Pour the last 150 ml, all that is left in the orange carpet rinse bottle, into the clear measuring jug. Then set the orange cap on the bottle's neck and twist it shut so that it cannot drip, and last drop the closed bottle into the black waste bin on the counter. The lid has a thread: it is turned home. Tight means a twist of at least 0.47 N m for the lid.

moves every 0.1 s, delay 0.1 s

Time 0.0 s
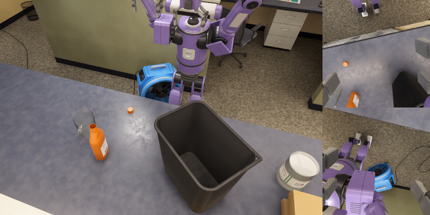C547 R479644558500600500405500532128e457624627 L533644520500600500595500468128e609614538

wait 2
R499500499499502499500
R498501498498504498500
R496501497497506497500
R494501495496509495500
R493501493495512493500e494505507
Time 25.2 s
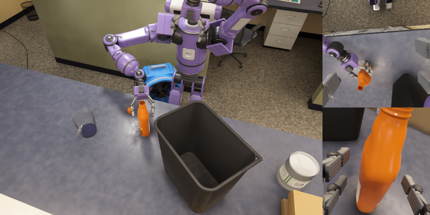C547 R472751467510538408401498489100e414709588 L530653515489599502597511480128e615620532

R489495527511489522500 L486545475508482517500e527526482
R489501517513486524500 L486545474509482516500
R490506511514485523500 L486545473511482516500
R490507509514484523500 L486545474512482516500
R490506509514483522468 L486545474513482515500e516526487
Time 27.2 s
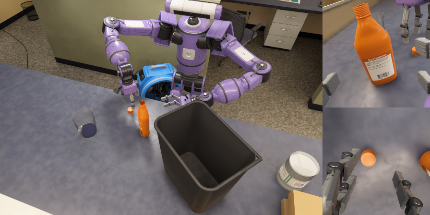C547 R450759497501600497548497412068e421673575 L501743464404528492492503600128e636699498

hold
hold
hold
hold
R500500500
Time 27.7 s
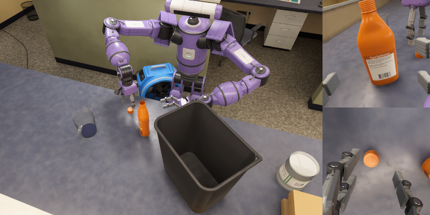C547 R450759497500600500552500414068e422674573 L501745463404526490489500599128e636706498

R499503501 L495502500
R498510502 L486506500
R497517502 L475511499
R496520502 L466515498
R497520502 L464515497
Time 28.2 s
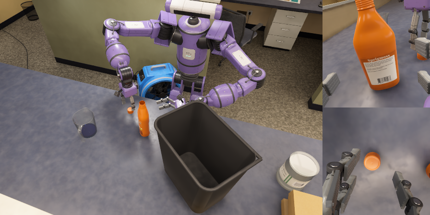C547 R449763498500600500552500414068e421676573 L495747463404526490490500599128e631708496

R498520502 L466513498
R499518502500500500488e500505497 L470510498500499500500
R500516501e501503496 L472508497
R500513500 L476506497
R500510500 L481505498
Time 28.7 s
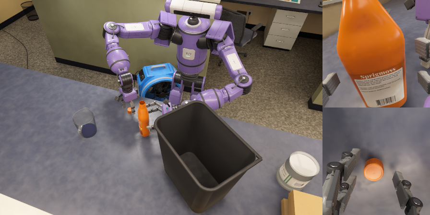C547 R448775499500600500552500414068e421679572 L475754461404525490489500599128e613715491

R500507500 L489504499
L496501500
hold
hold
R500500500499500500460 L500500500500500500460
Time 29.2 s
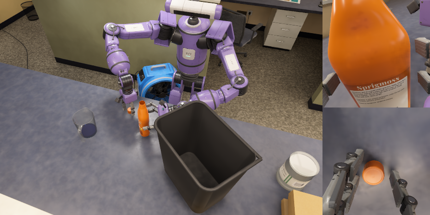C547 R448777499500600500552500414056e421681571 L471755461404526489489500599128e608717490

R500500500500500500460 L500500500500500500460
R500500500500500500460 L500500500500500500460
hold
R500500500500500500460
R500500500500500500472 L500500500500500500460
